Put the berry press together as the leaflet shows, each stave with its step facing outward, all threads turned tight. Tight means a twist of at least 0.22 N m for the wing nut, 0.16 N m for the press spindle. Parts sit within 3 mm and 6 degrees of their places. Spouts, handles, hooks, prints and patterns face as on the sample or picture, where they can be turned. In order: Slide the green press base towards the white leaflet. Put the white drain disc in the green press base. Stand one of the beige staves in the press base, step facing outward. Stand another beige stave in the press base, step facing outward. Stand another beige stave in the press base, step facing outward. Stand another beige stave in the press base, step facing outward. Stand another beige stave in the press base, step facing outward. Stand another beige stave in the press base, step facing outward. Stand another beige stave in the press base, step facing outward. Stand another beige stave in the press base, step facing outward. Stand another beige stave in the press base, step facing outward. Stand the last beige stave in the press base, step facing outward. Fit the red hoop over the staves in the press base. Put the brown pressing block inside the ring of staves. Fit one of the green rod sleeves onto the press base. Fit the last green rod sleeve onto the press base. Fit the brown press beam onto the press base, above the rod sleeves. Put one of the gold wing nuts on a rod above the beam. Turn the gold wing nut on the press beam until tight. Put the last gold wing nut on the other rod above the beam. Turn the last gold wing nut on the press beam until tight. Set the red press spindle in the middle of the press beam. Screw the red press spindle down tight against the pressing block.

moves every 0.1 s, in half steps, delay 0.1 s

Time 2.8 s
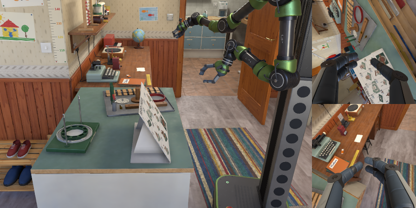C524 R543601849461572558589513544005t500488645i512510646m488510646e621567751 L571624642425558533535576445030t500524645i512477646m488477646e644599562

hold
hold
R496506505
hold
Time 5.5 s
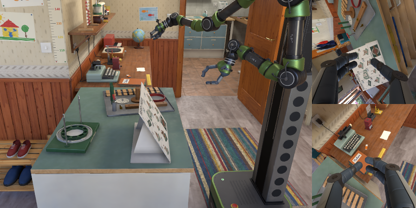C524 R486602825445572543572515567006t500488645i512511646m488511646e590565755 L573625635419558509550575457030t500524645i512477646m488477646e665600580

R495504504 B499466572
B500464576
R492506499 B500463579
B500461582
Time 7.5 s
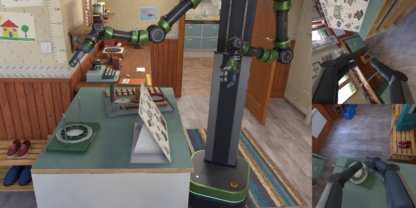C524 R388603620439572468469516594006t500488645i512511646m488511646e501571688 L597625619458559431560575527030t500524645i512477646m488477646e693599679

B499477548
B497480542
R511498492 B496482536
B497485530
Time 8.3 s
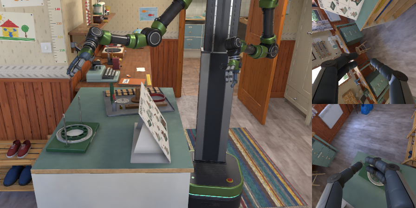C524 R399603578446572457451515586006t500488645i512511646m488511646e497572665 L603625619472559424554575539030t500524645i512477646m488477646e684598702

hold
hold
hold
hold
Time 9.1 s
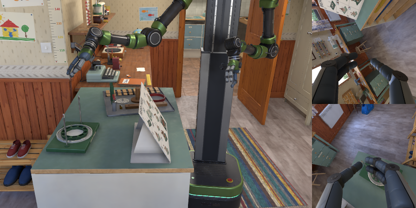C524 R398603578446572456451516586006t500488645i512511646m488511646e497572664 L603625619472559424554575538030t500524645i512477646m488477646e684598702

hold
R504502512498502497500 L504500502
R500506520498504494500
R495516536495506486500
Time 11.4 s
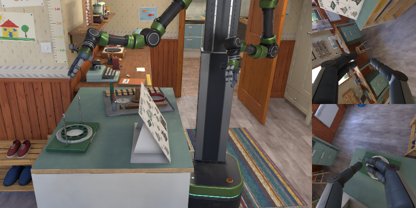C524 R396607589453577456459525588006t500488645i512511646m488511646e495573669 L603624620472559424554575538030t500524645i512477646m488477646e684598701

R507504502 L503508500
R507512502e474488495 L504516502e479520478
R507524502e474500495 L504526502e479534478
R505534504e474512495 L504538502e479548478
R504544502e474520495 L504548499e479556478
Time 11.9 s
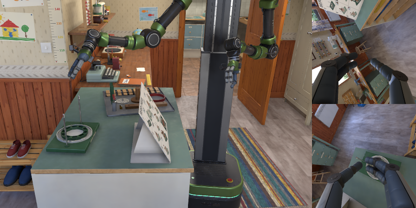C524 R396609589453577456459525588006t500488645i512511646m488511646e495575669 L603626620472559424554575538030t500524645i512477646m488477646e684600701

R504554502e474526495 L504560499e479560478
R504564502e475530496 L504570499e480562480
R507564502e475530496 L503568500e480562480
R507558502e475530496 L503564500e480562480
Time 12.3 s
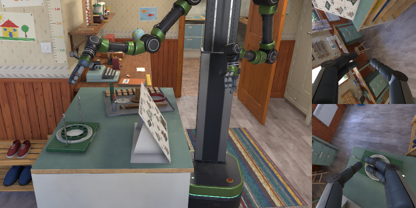C524 R396619588453577456459525588006t500488645i512511646m488511646e495585669 L603637620472559424554575538030t500524645i512477646m488477646e684610702

R507558502e475530496 L503562500e480562480
R505556504e475530496 L503560500e480562480
R505554504e475530496 L503556500e480562480
R505552504e475528496 L503556500e480562480
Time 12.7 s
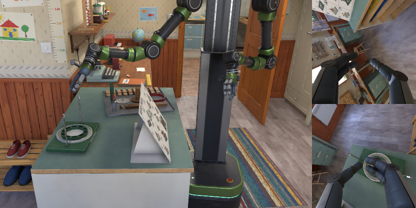C524 R396628588453577456459525588006t500488645i512511646m488511646e495592669 L603645620472559424554575538030t500524645i512477646m488477646e684617701

R506550501e475528496 L506554501e480562480
R506552501e476530495 L506558501e480562480
R506552501e476530495 L506556501e480562480
R505554504e476530495 L503558500e480562480
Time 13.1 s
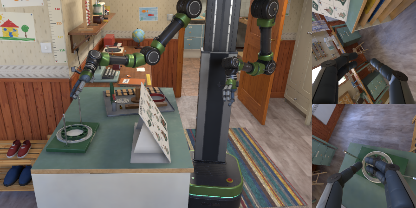C524 R396638588453577456459525588006t500488645i512511646m488511646e495603669 L603655620472559424554575538030t500524645i512477646m488477646e684629701

R505552504e476530495 L503556500e480562480
R505554504e476530495 L503558500e480562480
R504552502e476532495 L503556500e480562480
R504556502e476532495 L503560500e481562482
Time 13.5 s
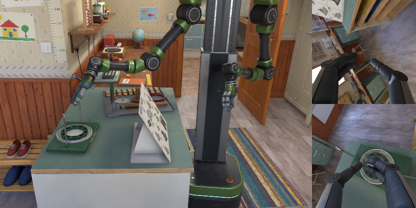C524 R396646589453577456459525588006t500488645i512511646m488511646e495610669 L603663620472559424554575538030t500524645i512477646m488477646e684635701

R504552502e476532495 L503558500e481562482
R507554502e478532497 L503560500e481562482
R507552502e478532497 L503558500e481562482
R507554502e478532497 L503558500e481562482
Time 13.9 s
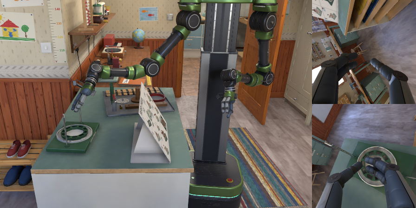C524 R396655589453577456460525588006t500488645i512511646m488511646e495619669 L603673620472559424554575538030t500524645i512477646m488477646e684645701

R504554502e478532497 L503556500e481562482
R504554502e478532497 L503556500e482562483
R504552502e478532497 L503556500e482562483
R505552504e479534496 L503556500e482562483
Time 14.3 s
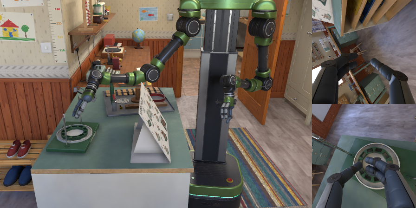C524 R396664588453577456459525588006t500488645i512511646m488511646e495628669 L603682620472559424554575538030t500524645i512477646m488477646e683654701

R505546504e479534496 L504552502e481562482
R505538504e479532496 L504544502e481560482
R504528502e479520496 L503532500e481548482
R504516502 L504520499
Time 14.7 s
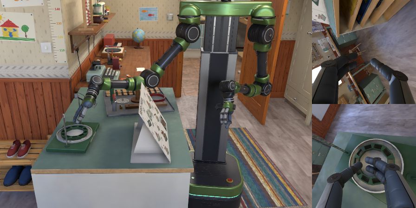C524 R396672589453577456459525588006t500488645i512511646m488511646e495637669 L603690620472559424554575538030t500524645i512477646m488477646e683663701

L504512499
hold
hold
hold
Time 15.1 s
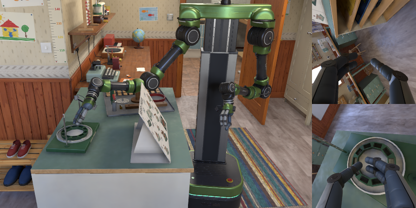C524 R396674589453577456459525588006t500488645i512511646m488511646e494640669 L603692620472559424554575538030t500524645i512477646m488477646e683666701

R506502501
R504510499
R503520498
R504532495
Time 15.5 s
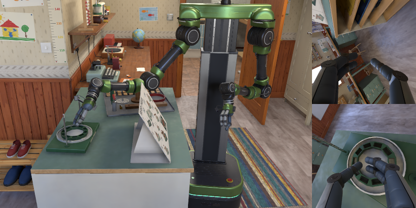C524 R396676588453577456460525588006t500488645i512511646m488511646e494640669 L603692620472559424554575538030t500524645i512477646m488477646e683666701

R502538493
R504540495
R504536499
R510530503
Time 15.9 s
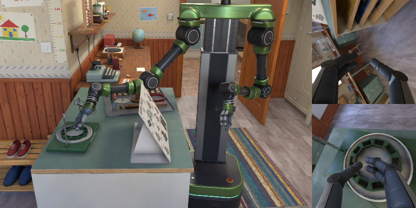C524 R395682587453577456459525588006t500488645i512511646m488511646e494639668 L603692620472559424554575538030t500524645i512477646m488477646e683666701

R513522508
R518514511
R524506515
R530504517
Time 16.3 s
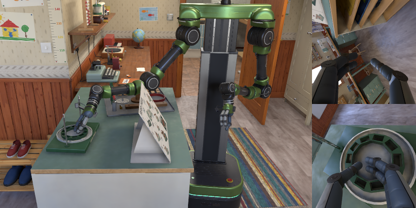C524 R397685588453577456459525588005t500488645i512511646m488510646e495641669 L603692620472559424554575538030t500524645i512477646m488477646e683666701

R537502522500502500500
R547506530m500503501
R560508537m500504502
R570516543m500507503
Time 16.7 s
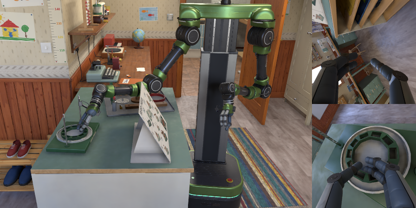C524 R401683591451576456460525588003t500488645i512511646m488505644e499645671 L603692620472559424554575538030t500524645i512477646m488477646e683666701

R576522545m500511504
R591524554m500512503
R606524561m500513503
R502488503500500500500t500501500i500499500m500514503 L509498506 B500500500
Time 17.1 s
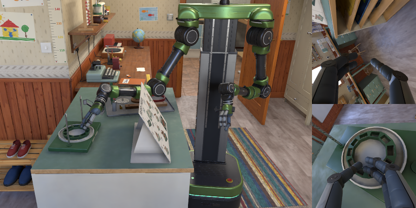C524 R405682593448573455459525588003t500488645i512511646m488505646e506652675 L602693619473559424554575539030t500524645i512477646m488477646e683666701

Rm500513503
R494490502m500513503
Rm500509502
Rm500498499
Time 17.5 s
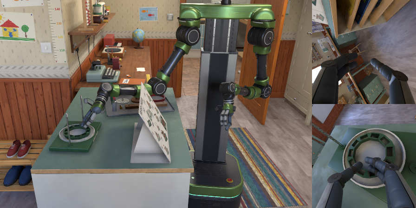C524 R404681594448572455459525588008t500489645i512510646m488518649e505651675 L603692620472558424554575538030t500524645i512477646m488477646e683666701

R499498498t500505500i500496500m500491498
R498492497502500499500
R495486496508498497500t500505500i500496500m500492499
R492488493517498490500i500497500m500494499
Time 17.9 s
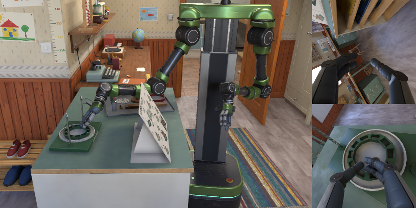C524 R403681593449574456459525588000t500493645i512506646m488509647e504650674 L603692619472559424554575538030t500524645i512477646m488477646e683666701

R488492491528496484500t500501500i500500501m500497500
R488500491536494478500t500507497i500495498m500495498
R488502491540494477500t500516491i500487494m500488494
R490500493542494476500t500524485i500480489m500482490
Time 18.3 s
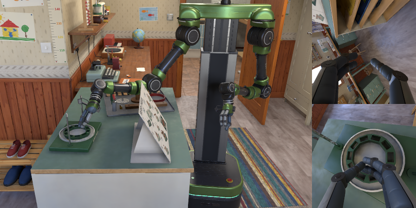C524 R401680591457584466459515590000t500496645i512505646m488506646e498643669 L603692620472559424554575538030t500524645i512477646m488477646e683666701

R494500495539494478500t500518489i500485492m500486493
R498502497533494480500t500510495i500491496m500492497
R504508502525496486500t500502499i500497499m500498499
R508514504514498492500t500497501i500501500m500502501
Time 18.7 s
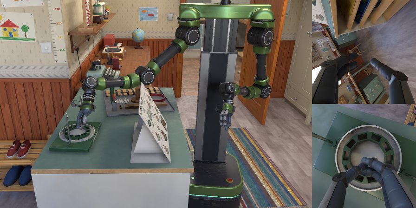C524 R399682590468593484457501590000t500499643i512503646m488504645e488628661 L603692619472559424554575538030t500524645i512477646m488477646e683666701

R513518508i500501500
R513518508
R514516509502498499500
R517508510
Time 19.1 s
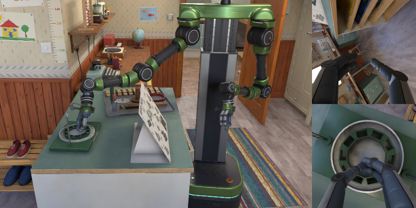C524 R399685591471595488456498590000t500497644i512505646m488505646e485622658 L603692620472559424554575538030t500524645i512477646m488477646e683666701

R520502513502498499500
R524498515503500498500
R526498515504500495500
R528498517504498495500
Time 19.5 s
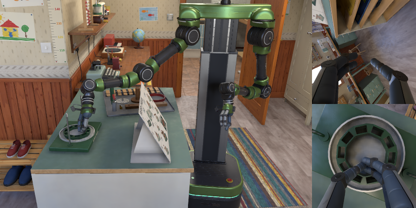C524 R401686592472595489456497590000t500497644i512505646m488505646e485623659 L603692620472559424554575538030t500524645i512477646m488477646e683666701

R528498517504498495500
R526498518505498494500
R530500520507498492500
R534500522507498492500
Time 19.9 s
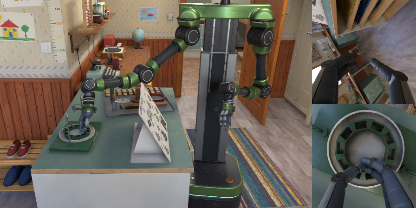C524 R402686593475596491454496589000t500496644i512505646m488505646e486625659 L602692619473559424554575539030t500524645i512477646m488477646e683666701

R539500526506498491500
R543500528507498490500
R544502529506500488500
R546504528507500490500
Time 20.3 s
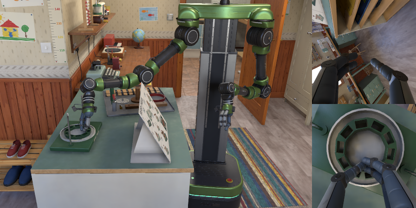C524 R404685594477597493453496588000t500496644i512505646m488505646e486626659 L602692619473559424554575539030t500524645i512477646m488477646e683666701

R543506528506500491500
R541506524506500491500t500501500
hold
R533504520i500499500
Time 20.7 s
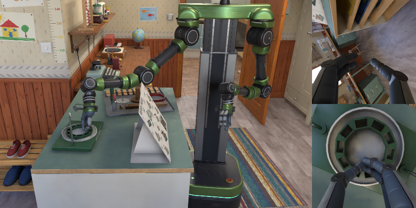C524 R405686595479598494452495588000t500496644i512505646m488504646e487627660 L602692619473559424554575539030t500524645i512477646m488477646e683666701

hold
hold
hold
hold
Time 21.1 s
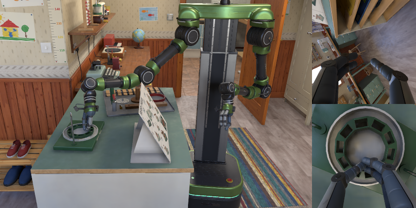C524 R407686596480598494452495588000t500496644i512504646m488505646e487627660 L603692619472559424554575538030t500524645i512477646m488477646e683666701

hold
hold
hold
Rm500500499
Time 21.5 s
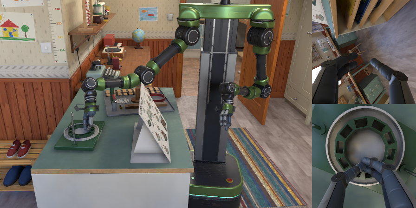C524 R407686596481598495452495588000t500497644i512504646m488505646e487627660 L603692619472559424554575538030t500524645i512477646m488477646e683666701

hold
hold
R514502509
hold
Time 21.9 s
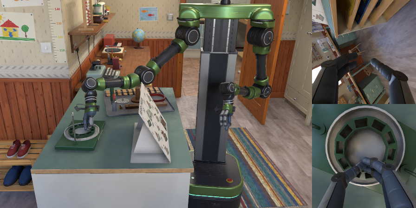C524 R408686596481598495452495588000t500497644i512505646m488505645e487627660 L603692619472559424554575538030t500524645i512477646m488477646e683666701

hold
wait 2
R516502511502500499500
R520504513502500496500
R528506517502498493500
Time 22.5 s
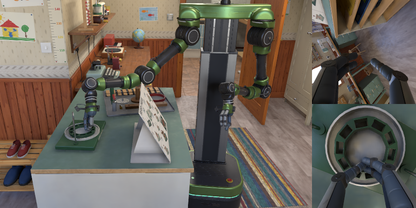C524 R408686597482598495452495588000t500497644i512505646m488505645e488628660 L603692619472559424554575538030t500524645i512477646m488477646e683666701

R533508520504498489500
R542508526505496486500 L504502502
R551510532508496484500
R562510539507496480500
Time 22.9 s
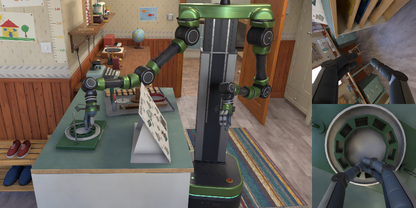C524 R409686597484599496451496587000t500497644i512505646m488505645e487628660 L602692619473559424554575539030t500524645i512477646m488477646e683666701

R571510544508496477500
R578510551508496477500
R578510551506496478500m500501501
R578510551507498482500
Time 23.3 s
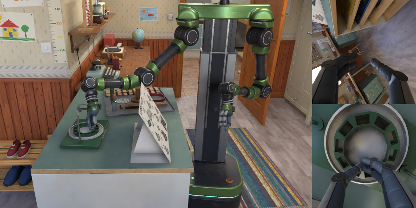C524 R414686600493600498448498585000t500497644i512505646m488504645e488630662 L602692619473559424554575539030t500524645i512477646m488477646e683666701

R577508550
R577510550m500501500
R576508548
R576508548
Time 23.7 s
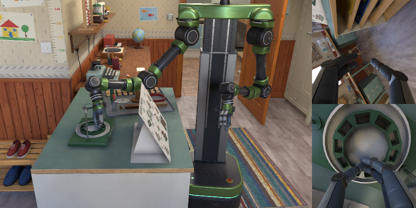C524 R422686606497600499446499584000t500496644i512504646m488504646e493637665 L602692619473559424554575539030t500524645i512477646m488477646e683666701

R576508548
R571508544
R566508541
R558508537
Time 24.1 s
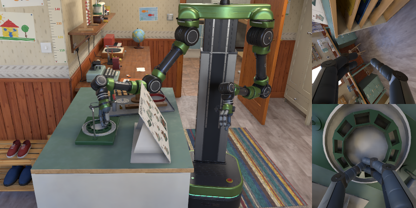C524 R430686610498600499446500584000t500496644i512504646m488504645e499644669 L602692619473559424554575539030t500524645i512477646m488477646e683666701

R550508533
hold
hold
Rt500500499
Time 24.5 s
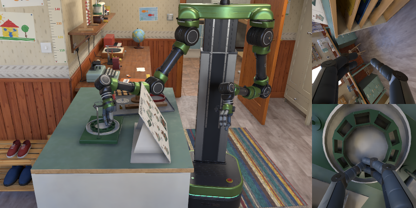C524 R434687613498600499446500584000t500496644i512504646m488504645e503648671 L602692619473559424554575539030t500524645i512477646m488477646e683666701

hold
hold
Rt500501500m500502501
hold
